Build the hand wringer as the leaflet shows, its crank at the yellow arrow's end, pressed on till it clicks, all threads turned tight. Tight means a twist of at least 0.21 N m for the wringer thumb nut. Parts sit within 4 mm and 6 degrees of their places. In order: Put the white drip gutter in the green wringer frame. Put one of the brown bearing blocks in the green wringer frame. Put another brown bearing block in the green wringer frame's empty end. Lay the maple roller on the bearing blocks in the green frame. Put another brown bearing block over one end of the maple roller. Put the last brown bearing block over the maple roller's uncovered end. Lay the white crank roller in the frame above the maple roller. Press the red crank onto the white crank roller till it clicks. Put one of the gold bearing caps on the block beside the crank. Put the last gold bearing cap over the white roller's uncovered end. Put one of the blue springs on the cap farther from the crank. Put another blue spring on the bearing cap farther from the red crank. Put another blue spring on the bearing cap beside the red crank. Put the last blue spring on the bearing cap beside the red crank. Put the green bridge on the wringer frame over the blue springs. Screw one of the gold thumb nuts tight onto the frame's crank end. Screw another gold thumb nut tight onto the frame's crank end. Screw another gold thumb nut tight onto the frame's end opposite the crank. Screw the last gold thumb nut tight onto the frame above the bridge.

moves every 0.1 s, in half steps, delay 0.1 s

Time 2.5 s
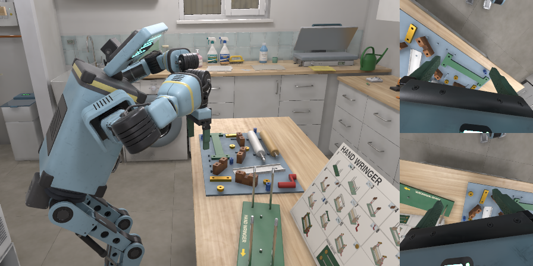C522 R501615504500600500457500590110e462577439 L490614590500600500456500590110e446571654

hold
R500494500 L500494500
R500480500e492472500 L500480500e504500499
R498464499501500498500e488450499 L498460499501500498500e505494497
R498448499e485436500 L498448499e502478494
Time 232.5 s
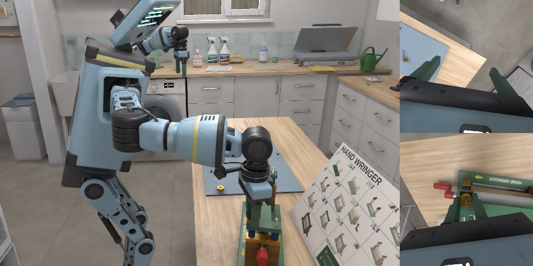C522 R536633419499600499486501599027e460574434 L476592675500600500467500594110e415563715

hold
hold
R500500500500476500510
R500500500500448500508
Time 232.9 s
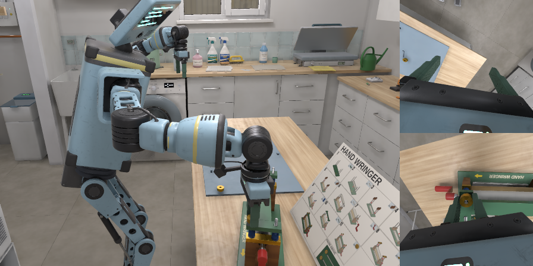C522 R536633419499600499491501600027e460574434 L476592675500600500467500594110e415563715

R500500500500424500500
R500500500500406500500
R498500499500396500500e501506498
R499500498500396500500
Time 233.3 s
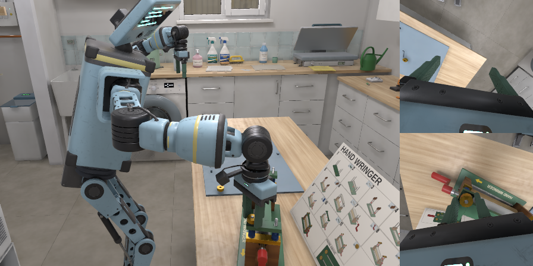C522 R536633419499600499442500582035e460574434 L476592675500600500467500594110e415563715

R501500498498396499500
R500502500498396499500
R501500502500394500500
R500500500499396502500
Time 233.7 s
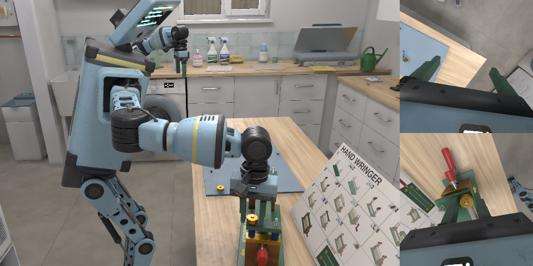C522 R536633418500600499402500518035e460574434 L476592675500600500467500594110e415563715

R500500500498396501500e498506499
R500500500500394500500
R500500500500396500500
R500500500500396500500
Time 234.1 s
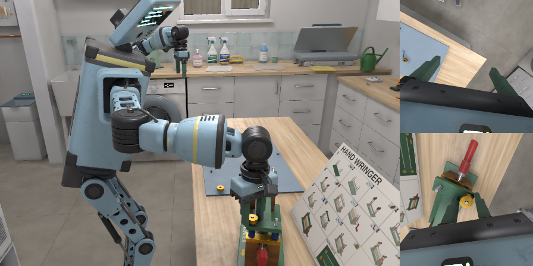C522 R536633418499600499418499443035e460575434 L476592675500600500467500594110e415563715

R500498500500396500500
R500500500500394500500
R500500500500394500500
R500500500500396500500e498504499
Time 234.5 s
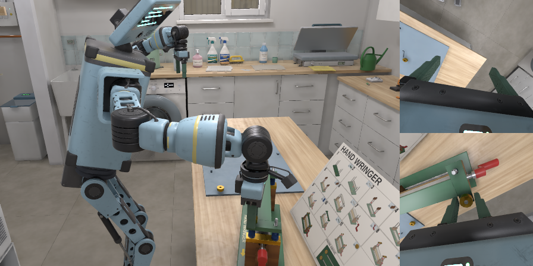C522 R536633418499600499482499402035e460574434 L476592675500600500467500594110e415563715

R500500500498396499500
R500500500498394499500
R500500500500396500500
R500500500499396502500
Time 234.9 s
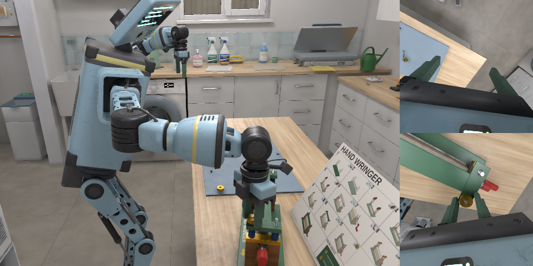C522 R536633418500600498557499417035e460574434 L476592675500600500467500594110e415563715

R500500500499396502500e500506500
R500500500500396500500
R502500501500396500500
R500500500500394500500
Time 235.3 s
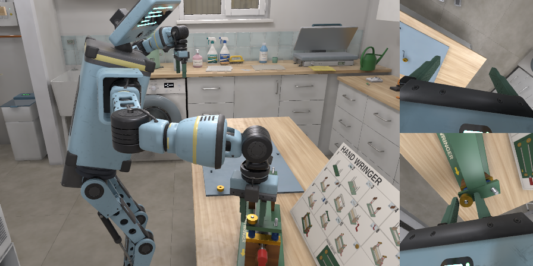C522 R536633418500600499598500481035e460575434 L476592675500600500467500594110e415563715

R500500500500394500500
R500500500500396500500
R500500500498396501500
R500500500498400501500e498508499
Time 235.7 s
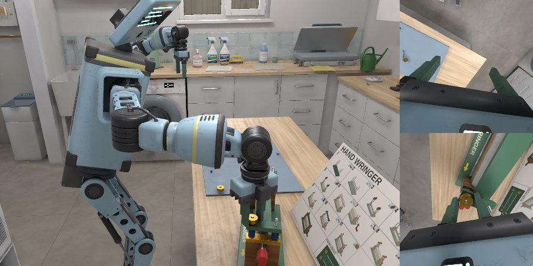C522 R536633418500600499583501556035e460574434 L476592675500600500467500594110e415563715

R500500500500414500500
R500500500500440500465
R498500499500490500500
R500500500500538500500
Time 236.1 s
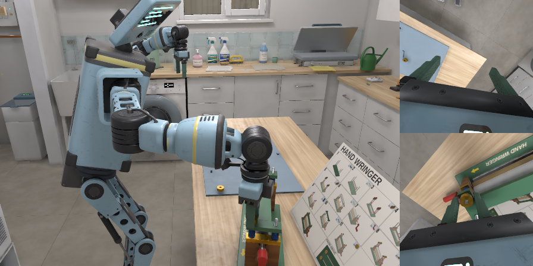C522 R536633418500600499535501594034e460575434 L476592675500600500467500594110e415563715

R500500500500576500500
R500500500500600500500
R500500500502608501500
R500500500501610498500
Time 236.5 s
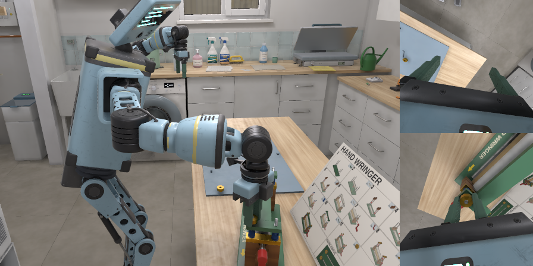C522 R536633418499600498575502566026e460574434 L476592675500600500467500594110e415563715

R500500500501608498500
R500500500501608498500e501504498
R500500500501610498500
R500500500501610498500
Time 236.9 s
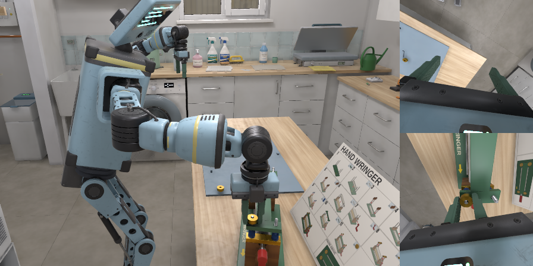C522 R536633418499600499600501492026e460574434 L476592675500600500467500594110e415563715

R500500500500608500500
R500500500500610500500
R500500500501610498500e501504498
R500500500501608498500
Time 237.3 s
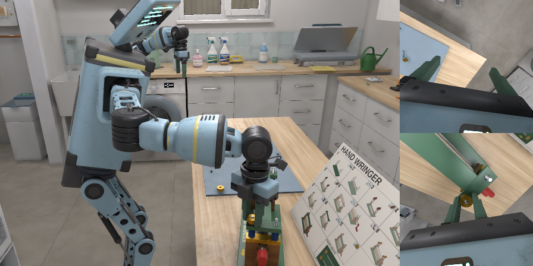C522 R536633419499600499562500422026e460574434 L476592675500600500467500594110e415563715

R500500500500608500500
R500500500500610500500
R500500500500610500500
R501500498501610498500e501508498
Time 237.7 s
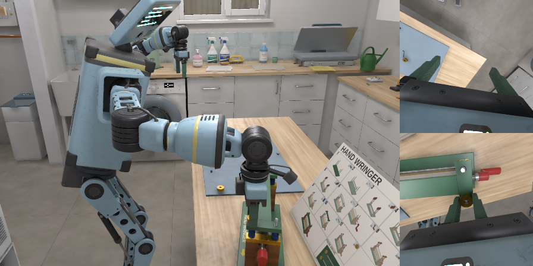C522 R536633419499600499486499401026e460574434 L476592675500600500467500594110e415563715

R501500498501610498500
R500500500501610498500
R500500500502610501500
R500500500502608501500
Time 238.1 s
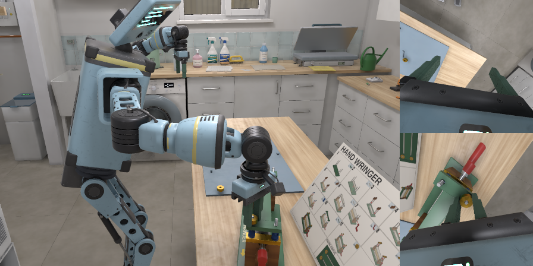C522 R536633418500600498418499442025e460575434 L476592675500600500467500594110e415563715

R500500500501598498500
R500500500501584498500
R500500500501570498500
R500500500501558498500
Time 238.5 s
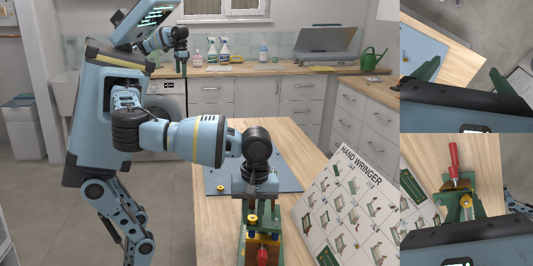C522 R536633418499600499401499511025e460574434 L476592675500600500467500594110e415563715

R500500500501550498500
R500500500501548498500e499510498
R500500500501538498500
R502500501501524498500
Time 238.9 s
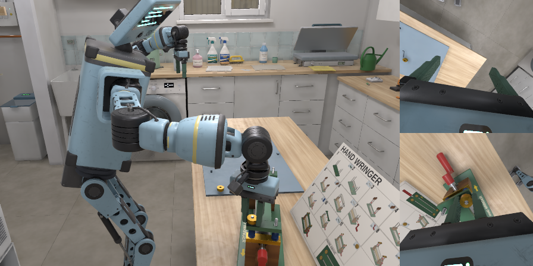C522 R536633418499600499412500548025e460575434 L476592675500600500467500594110e415563715

R500500500500518500500
R500500500500494500500
hold
hold
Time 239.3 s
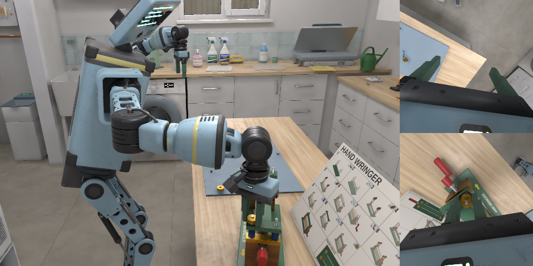C522 R536633418499600499417500556025e460575434 L476592675500600500467500594110e415563715

hold
hold
R500500500500506500500
R500500500500512500500
R500500500500512500500
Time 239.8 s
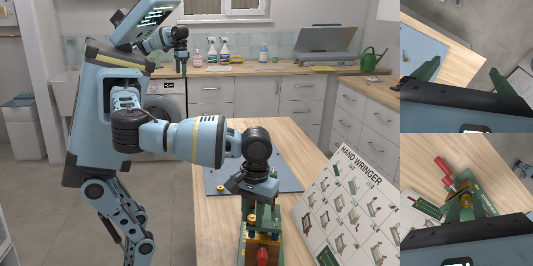C522 R536633418499600499417500556025e460575434 L476592675500600500467500594110e415563715

hold
hold
R500500500500510500500
R500500500500516500500
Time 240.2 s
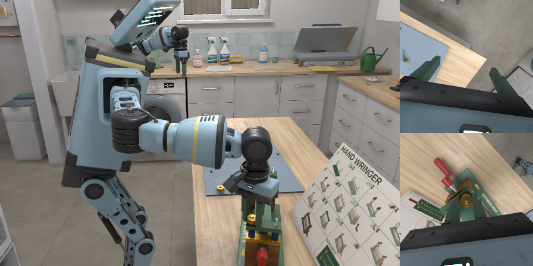C522 R536633418499600499419500559025e460575434 L476592675500600500467500594110e415563715

hold
hold
R500500500500504500515
hold
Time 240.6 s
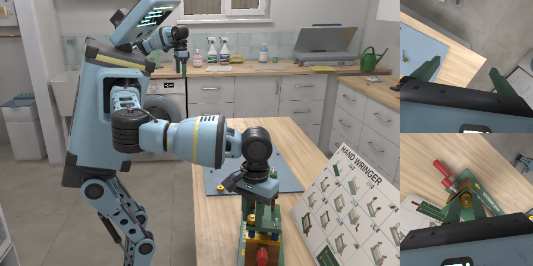C522 R536633418499600499422500563026e460575434 L476592675500600500467500594110e415563715

hold
hold
R500496500
R500482500
R500466500
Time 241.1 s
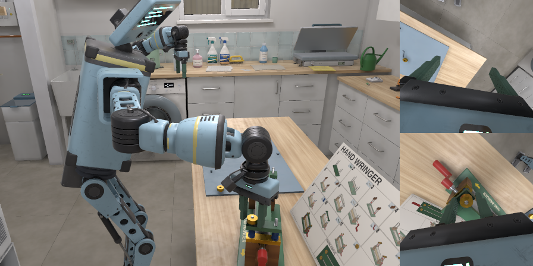C522 R536633418499600499423500564040e460575434 L476592675500600500467500594110e415563715

R499454502
R498456506500498500500
R496472524500488500500
R492490543500478500500
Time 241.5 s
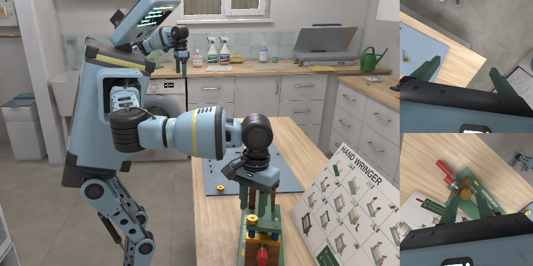C522 R536624419500600499423500564040e460574434 L476592675500600500467500594110e415563715

R490500568500466500500
R486502588500456500500e483506495
R482508603500448500500
R482516611502444501500
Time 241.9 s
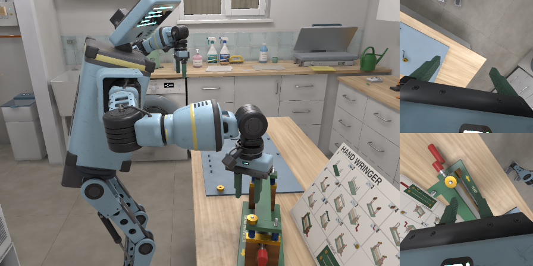C522 R533623432500600498410501544040e456574433 L476592675500600500467500594110e415563715

R481530615501444502500
R482538613499444502500
R482542613500444500500
R482544611502444501500
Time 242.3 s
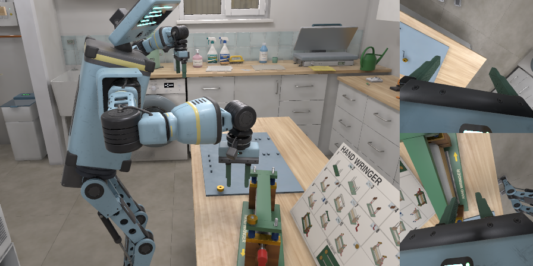C522 R529629456500600498400500504040e456574433 L476592675500600500467500594110e415563715

R482544611502444501500
R482544611502446501500
R482544611502446501500
R482544611500444500500
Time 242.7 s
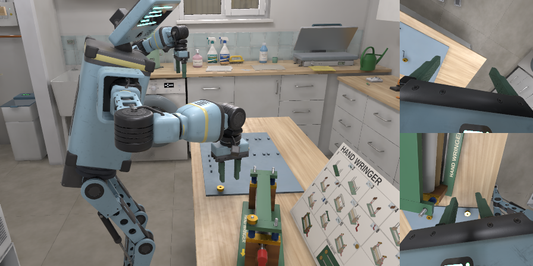C522 R525638481500600499407500463040e463575435 L476592675500600500467500594110e415563715

R483544607500446500500
R484542603502448501500
R486538589502454501500
R488534573500464500500e559512535
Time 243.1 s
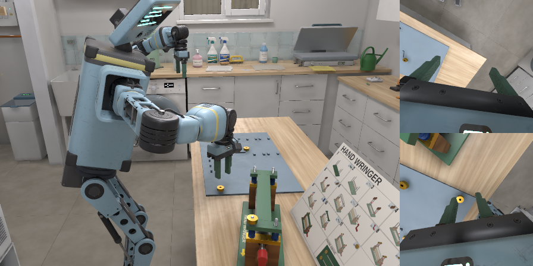C522 R521648504500600499430500429040e478579441 L476592675500600500467500594110e415563715

R492534545500478500500e539510525
R497528520500490500500e519508514
R497520503
hold
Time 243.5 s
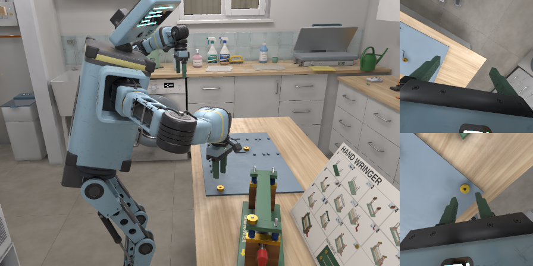C522 R519655515500600499444499417040e487582447 L476592675500600500467500594110e415563715

hold
hold
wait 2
R502500499
hold
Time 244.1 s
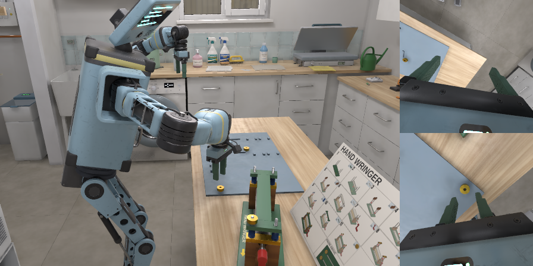C522 R519656515500600499444499417040e487582447 L476592675500600500467500594110e415563715

hold
hold
R500512500
R502528501500498500500
R504540501500496500500
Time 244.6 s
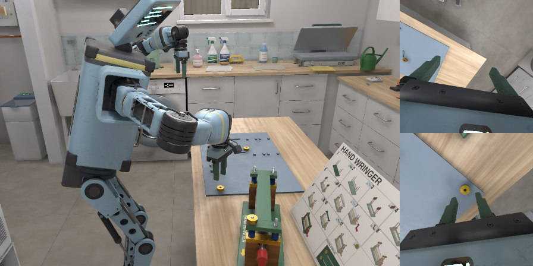C522 R520657515500600499444499417040e487582447 L476592675500600500467500594110e415563715

R505544504
R503540503
R500536500
R500530500
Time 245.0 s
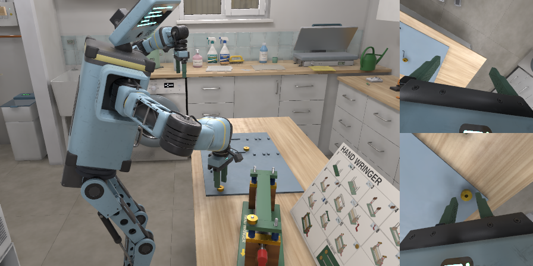C522 R520666515500600499446499416040e489585449 L476592675500600500467500594110e415563715

R500524500
R500512500
hold
hold
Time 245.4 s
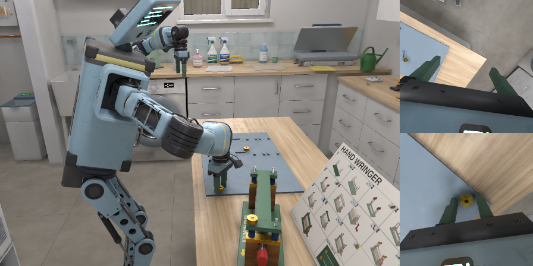C522 R520671515500600499446499416040e490587450 L476592675500600500467500594110e415563715

R500500500500500500460
hold
hold
hold
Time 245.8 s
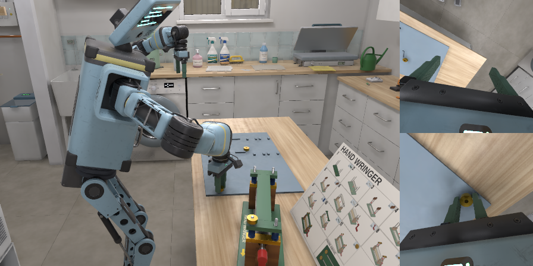C522 R520671515500600499446499416027e490587450 L476592675500600500467500594110e415563715

hold
hold
R501480498500498500500
R502458494500494500500
R509442475500476500500
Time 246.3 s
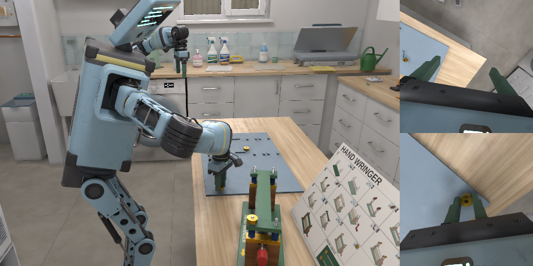C522 R521668515500600499447499415026e490586450 L476592675500600500467500594110e415563715

R516436450500456500500
R521430431502438499500
R524428419502428499500
R528426414500424500500
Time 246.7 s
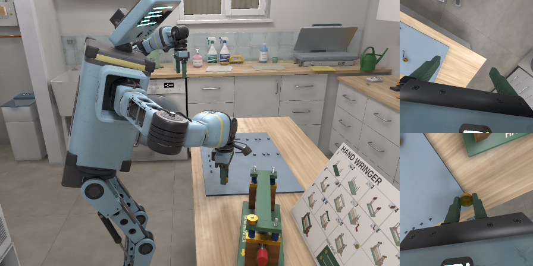C522 R524654503501600500480500402026e481581443 L476592675500600500467500594110e415563715

R528428414498422499500
R528428414501420498500
R528428414501420498500
R526430414498422499500
